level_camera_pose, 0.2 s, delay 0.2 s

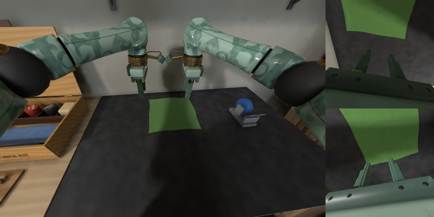R 105 281 422, 0 100 0, 0 0 100, 43. L -89 280 423, -1 100 0, 0 0 -100, 43. Base. Head 0 42. Camera 437, 0 67 74, 100 0 0
R526570356500600500500500600043 L478570356499600500500500400043 B500500500 E500500

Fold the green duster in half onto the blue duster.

R527572356500600500499500600043 L479572356499600500500500400043
